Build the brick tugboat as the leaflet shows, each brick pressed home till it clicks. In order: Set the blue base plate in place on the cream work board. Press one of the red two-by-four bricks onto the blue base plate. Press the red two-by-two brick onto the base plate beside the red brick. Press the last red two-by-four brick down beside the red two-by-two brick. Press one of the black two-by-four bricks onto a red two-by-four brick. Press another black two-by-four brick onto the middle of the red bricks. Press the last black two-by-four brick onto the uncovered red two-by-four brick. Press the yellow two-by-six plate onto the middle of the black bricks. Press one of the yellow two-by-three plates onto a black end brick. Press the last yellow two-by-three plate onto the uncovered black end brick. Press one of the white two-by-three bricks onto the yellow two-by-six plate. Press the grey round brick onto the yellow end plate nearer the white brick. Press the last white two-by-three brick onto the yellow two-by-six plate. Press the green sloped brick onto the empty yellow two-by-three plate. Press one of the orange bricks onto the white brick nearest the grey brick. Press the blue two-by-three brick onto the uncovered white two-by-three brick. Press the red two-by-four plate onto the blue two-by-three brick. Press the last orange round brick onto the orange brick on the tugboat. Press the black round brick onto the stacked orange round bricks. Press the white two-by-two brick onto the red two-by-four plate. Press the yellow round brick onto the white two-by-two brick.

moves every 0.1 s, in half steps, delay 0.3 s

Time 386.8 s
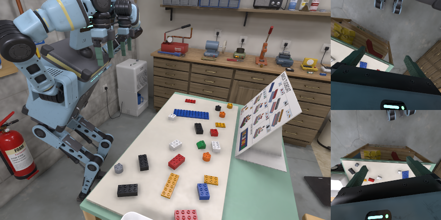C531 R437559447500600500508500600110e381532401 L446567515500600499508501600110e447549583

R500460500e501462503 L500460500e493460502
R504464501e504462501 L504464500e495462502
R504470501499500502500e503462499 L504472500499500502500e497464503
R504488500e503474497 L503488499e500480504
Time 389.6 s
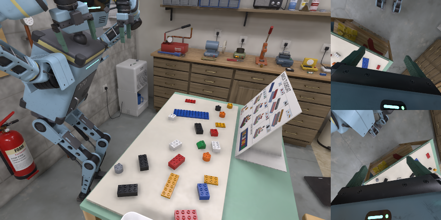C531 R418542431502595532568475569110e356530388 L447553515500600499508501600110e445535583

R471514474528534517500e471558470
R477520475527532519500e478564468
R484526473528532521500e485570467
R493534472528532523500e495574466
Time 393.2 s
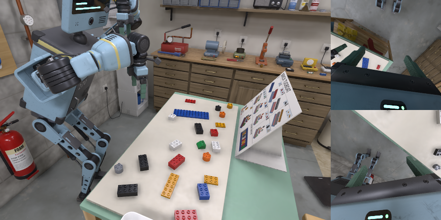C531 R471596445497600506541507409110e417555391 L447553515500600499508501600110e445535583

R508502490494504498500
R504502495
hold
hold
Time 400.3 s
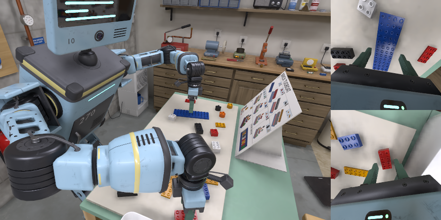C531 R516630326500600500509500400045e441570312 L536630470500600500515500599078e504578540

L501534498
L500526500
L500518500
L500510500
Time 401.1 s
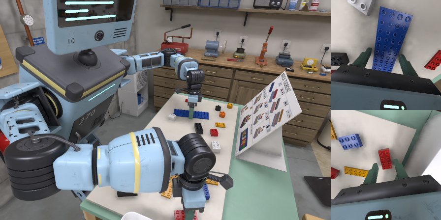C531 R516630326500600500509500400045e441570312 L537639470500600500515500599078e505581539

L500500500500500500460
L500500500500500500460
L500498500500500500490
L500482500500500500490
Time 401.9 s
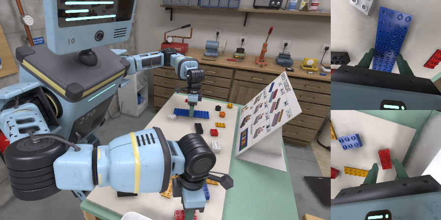C531 R516630326500600500509500400045e441570312 L536635469500600500515500599063e505580539

L461484460500468500500e513480477
L455498454500464500500
L453502453499464502500
L453498453499464502500
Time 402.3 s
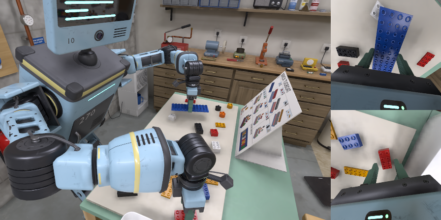C531 R516629326500600500509500400045e441569312 L531627463501600500499500600063e506575536

L452500452500464500500
L454500451500464500500
L453500453500462500500
L453500453500462500500
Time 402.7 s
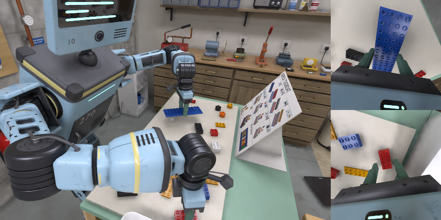C531 R516629326500600500509500400045e441570312 L521627453500600500472500596063e510574529

L453500453498464499500
L454500451498462499500e514486452
L454500451500462500500e513486447
L453500453500464500500e510488444
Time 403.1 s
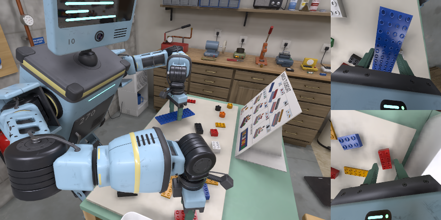C531 R516630326500600500509500400045e441570312 L511627442500600500446500584063e514573519

L452502452499462502500e508488443
L453500453499462502500
L453500453500464500500
L454500451500464500500
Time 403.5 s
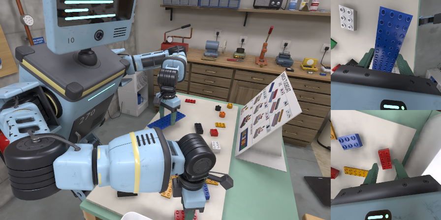C531 R516630326500600500509500400045e441569312 L501627431500600500425500566063e516570506

L454498451498462499500
L457500454498464499500
L460504459500468500500
L471512470500476500500
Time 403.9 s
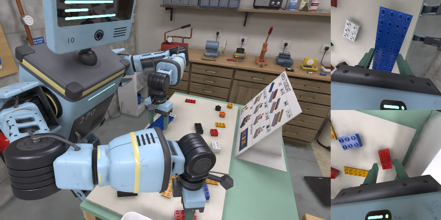C531 R516630326500600500509500400045e441569312 L491627421500600500410500543063e517568493

L483518483500486500500
R500500500 L494518493
L498514499
L500508500
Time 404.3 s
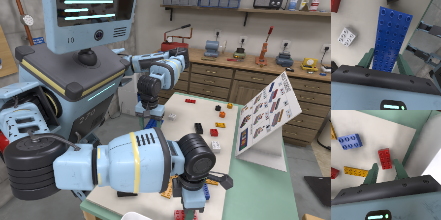C531 R516630326500600500509500400045e441569312 L485629414500600500403500526063e516568483

hold
hold
hold
hold
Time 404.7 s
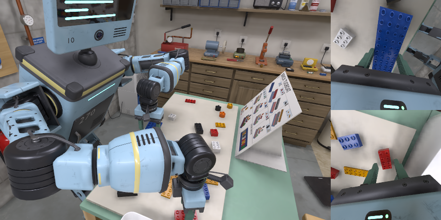C531 R516630326500600500509500400045e441569312 L485631414500600500403500525063e517569483

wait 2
R499508502500504500500 L500506500
R500520504500506500500 L500514500
R501532503500506500500 L500524500
R501534503500504500500 L500530500e501512496
R500528500 L500530500e501508498
R500516500500500500460 L499524502
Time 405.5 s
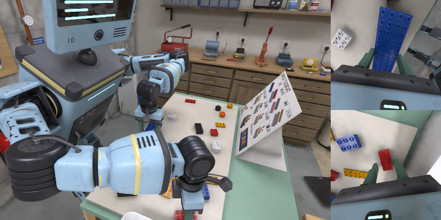C531 R516633326500600500505500400045e442571312 L485634414500600500403500525063e517571482

R502502501501500498460 L500514500
R497508501500500500460 L499512502
R500500500500500500469
hold
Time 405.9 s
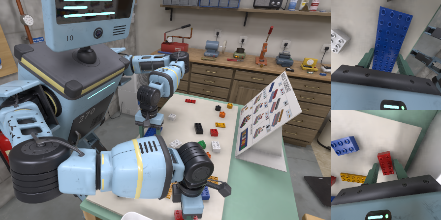C531 R516637327500600500505500400031e442572312 L485639414500600500403500525063e517572482

hold
L500504500500500500513
L500498500
L500486500
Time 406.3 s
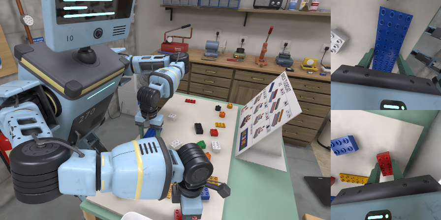C531 R516637327500600500505500400031e442572312 L485639414500600500403500525063e517572482

L506470502
L524460505500496500500
R500498500 L548458507500494500493
R500484500 L572472512500494500500
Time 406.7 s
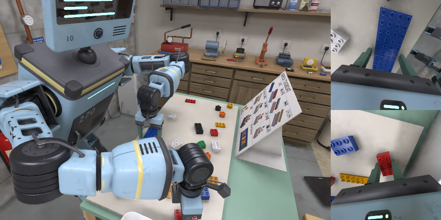C531 R516637327500600500505500400031e442572312 L485636414500600500403500525076e517571483

R498470506500498500500 L591488514500492500495
R490464522500490500500 L599496515500490500500
R484466539500480500500 L601498516500490500495e501502537
R475478557500472500500 L601498516500490500500
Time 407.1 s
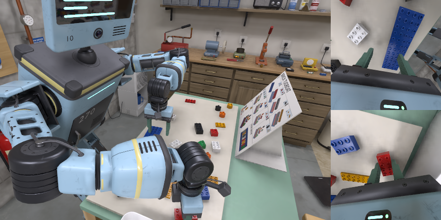C531 R516634327500600500505500400031e441571312 L500630416500600500402500520064e517569491

R470492570500468500500 L601496516499490497496
R467500573500464500500 L601496516501490498500
R467500573501464503500 L599496515500490500495
R466502575501464503500 L599496515500490500500
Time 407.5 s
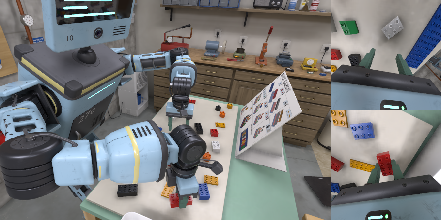C531 R511629338501600500524500403031e440568311 L522630421500600500401500513055e517570497

R468502575500464500500 L599496515499490497496
R468500575500464500500e509490510 L597498515499490497500
R468498574502464501500e514490514 L591498513500490500500
R468500574502464501500e517490517 L571498509500492500500
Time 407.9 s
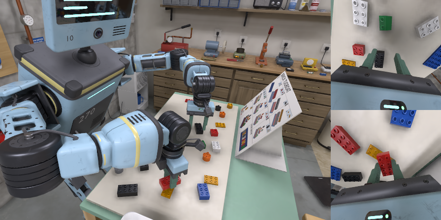C531 R503630355500600499550499413031e440567312 L543629425500600500400500505046e518572497

R468500574500464500500e519494518 L547498507
R466500575500464500500e524500522 L522500504501498498500
R466500575502466501500e525498524 L506498500501498498497
R468500574502466501500e527494529
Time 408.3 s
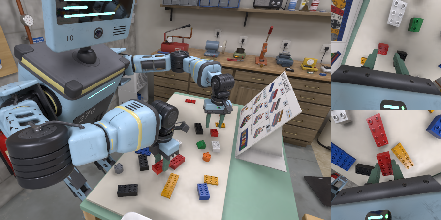C531 R496630371500600500571499430031e444565316 L559629428499600500400499500046e518573492

R468500575500464500500
R468500575500464500500
R468500574500464500500
R470506564501470503500 L500500500
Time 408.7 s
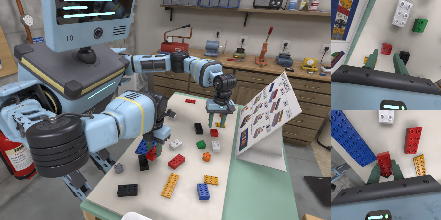C531 R489630387500600500587500451031e450564322 L560629428500600500400500499043e518573492

R477508549501476503500
R487510529500486500500
R496510511501494498500
R499506502
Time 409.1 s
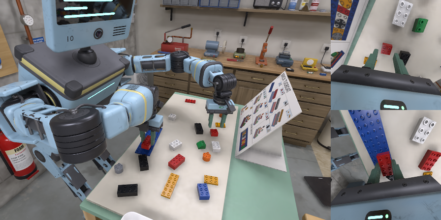C531 R482630401500600500596500473031e456564330 L560628428500600500400500499043e518573492

R500502500
hold
hold
hold
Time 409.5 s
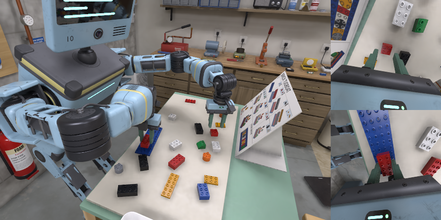C531 R482632402500600500597500475031e457565331 L560628428500600500400500499043e518573492

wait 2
R499504497 L500512500
R499508497500502500500 L497526501500502500500
R499512497 L497538501
R498510499 L499540502
R500510500 L499532502
R500510500 L500518500500500500460
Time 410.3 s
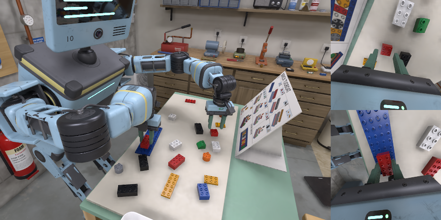C531 R482633402500600500597500474031e457566330 L559632428500600500400500500043e518575492

R497508501 L500508500500500500460
R495504502 L500502500500500500462
R496504499
R502506494
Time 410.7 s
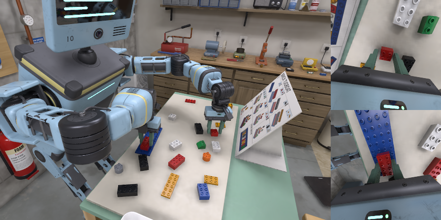C531 R482635402500600500597500474031e457566330 L559638428500600500400500500032e518578492

R501514496
R500522500
R500530500
R500532500e504510501
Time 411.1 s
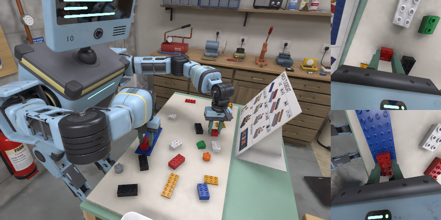C531 R481635402500600501597500474031e457567330 L559638428500600500400500500031e518578493

R500532500
hold
hold
hold
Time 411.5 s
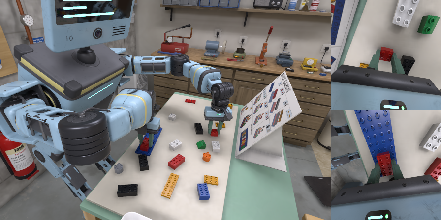C531 R481636402501600500597499474031e457567330 L559638428500600500400500500031e518578492

R500534500
L506500500
hold
L504502500
hold
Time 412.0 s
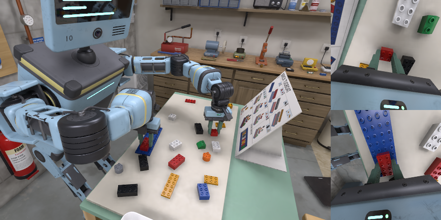C531 R481636402501600500597499474031e457567330 L559638428500600500400500500031e518578492

hold
R500520500
R500510500
R500504500
R500502500499500502514
R500500500
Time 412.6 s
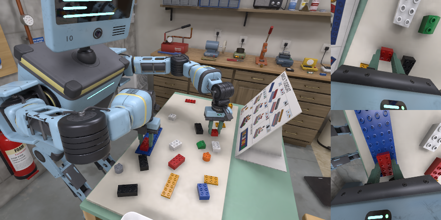C531 R481636402501600500597499474031e457567330 L559638428500600500400500500031e518578492

hold
R500500500500500500500
R500498500
R500484500
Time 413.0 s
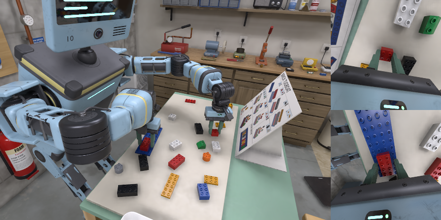C531 R481636402500600500597500474045e457567330 L560638428500600500400500500031e518578492

R501468496
R510454485500506500500
R522450470500510500500
R538464448500518500500
R552482430500524500500 L500498500
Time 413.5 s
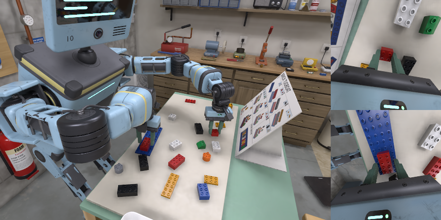C531 R482631401501600500597500474045e455564329 L560638428500600500400500500031e518578492

R557492421499526502500e475502469 L498486499
R558496419499526502500e477500475 L492470497
R558496419500526500500e482500480 L468462494500504500500e498474512
R558494417498526499500e485506482 L439466492500506500500e498474523
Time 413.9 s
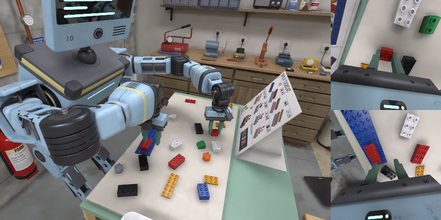C531 R491624389500600500592500460045e450562323 L560637428500600500400500500031e518577493

R558494419498526499500e492506488 L415478488500508500500e498476523
R556496425500526500500 L401490485499510502500
R542496443500520500500 L396496483499510502500
R527498463498512499500 L394496482499510502500
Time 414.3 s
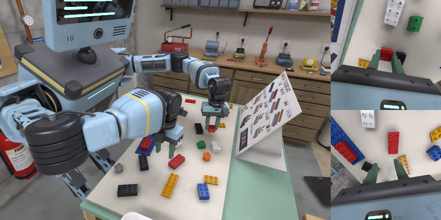C531 R504623371500600500582500443045e447563319 L550630426501600500400501503031e518572496

R513498481 L393496484502510501500
L393496484502512501500
L394496482499512502500
L394496482499510502500
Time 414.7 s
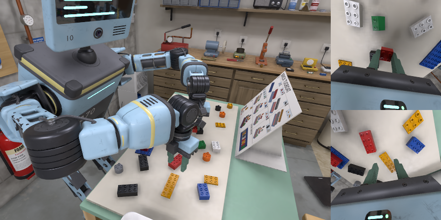C531 R512622360500600500574500433045e447564319 L528629422500600500401500511031e517570498

L395496484500510500500e498484465
L397498483500510500500e496484460
L406500484499510502500e494488457
L421504488499508502500
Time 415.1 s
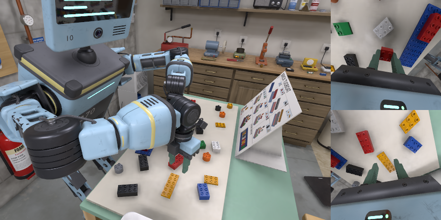C531 R512622360500600500574500433045e448564319 L505628418500600500402500519031e517568492

L452508493
L480508497
L494506498501502503500
hold
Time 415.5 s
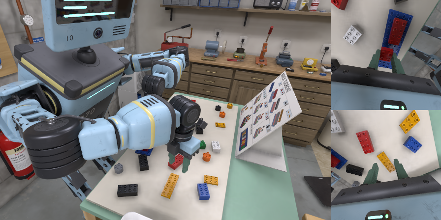C531 R512622360500600500574500433045e448564319 L486628414500600500403501525031e516566484

L500500500500500500500
hold
hold
hold
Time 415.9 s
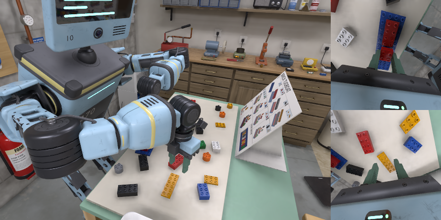C531 R512622360500600500574500433045e448564319 L485629414499600500403499526031e516567484

hold
hold
hold
L498500499
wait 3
L499506502
L499512502500498500500
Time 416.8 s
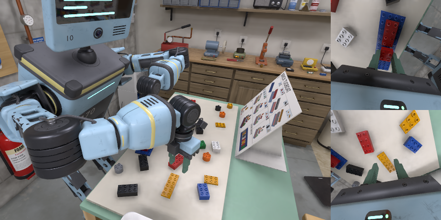C531 R512622360500600500574500433045e447564319 L484629414500600500403500525031e516567484

L499518502
L500520500
L499518497
L500512496
L501510498
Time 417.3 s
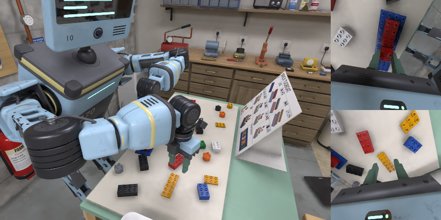C531 R512622360500600500574500433045e448564319 L484632414500600500403500525031e517569483

L501512498
L503508499
L504504500
hold
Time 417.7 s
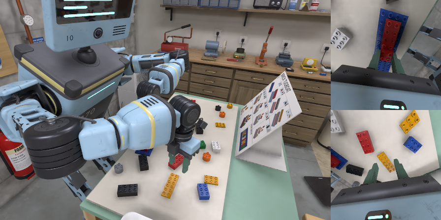C531 R512622360500600500574500433045e448564319 L484635414500600500403500525031e517570483

L499504502
L497512501
L499520502
L499526502
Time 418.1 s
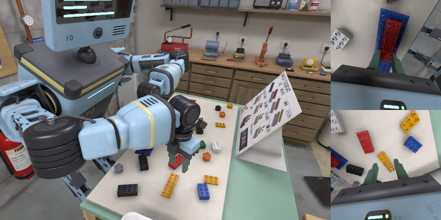C531 R512622360500600500574500433045e447564319 L485635414500600500403500525031e517570483

L499528502
L499530502
hold
R503502499
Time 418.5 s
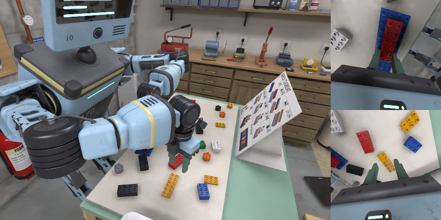C531 R512622360500600500574500433045e448564319 L485636414500600499403500525031e517571483

hold
L499528502
L499520502
L499510502
L499506502
L500502500500500500514
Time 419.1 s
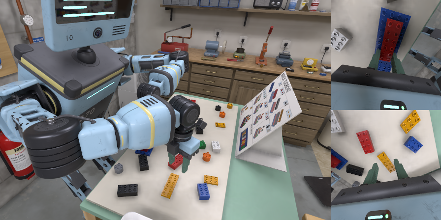C531 R512622360500600500574500433045e448564319 L485636414500600499403500525031e517571483

hold
hold
hold
L500496500
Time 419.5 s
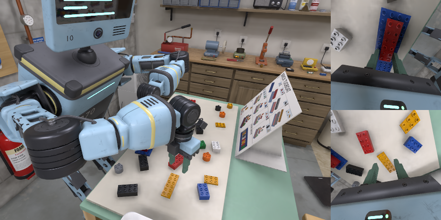C531 R512622360500600500574500433045e448564319 L485636414500600499403500525045e517571483

L500482500
L504466501
L518454509500496500500
Re498500499 L538452518500490500500e499470536
L564466530502486501500
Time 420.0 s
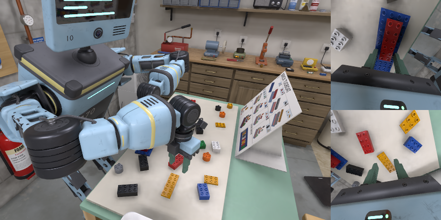C531 R512622360500600500574500433045e448564319 L485634414500600499403500525045e517569483

L584482538502482501500
L594494541500478500500
L595496542500478500500
L595494542500478500500
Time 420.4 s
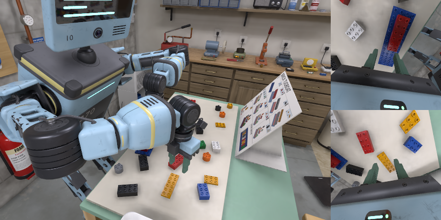C531 R512622360500600500574500433045e447564319 L495625419500600500401500517045e517566494

R499500502 L595494542500478500500
R500504517 L595496542500478500500
R502510539 L595496542501478498500e494502534
R505520568 L594496541501480498500e495498526
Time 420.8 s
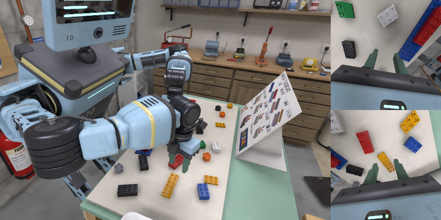C531 R512622360500600500574500433045e448564319 L516624428499600499400499500045e516568506

R503524584500502500500 L588494539501480498500e497502518
R502520575 L570494530500484500500e497500509
R502516552 L545498521500490500500
R502510524 L521500508
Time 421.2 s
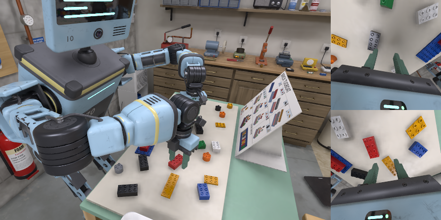C531 R513625371500600500574500433045e453565325 L536623438500600500401500484045e515568512

L506496500501498498500
L500500500
hold
hold
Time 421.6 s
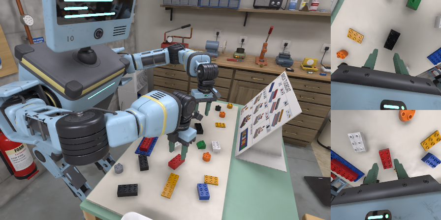C531 R513628380500600500573500432045e456566329 L544622442500600500403500478045e515568513

hold
hold
R498512499
R499526497
R501538498
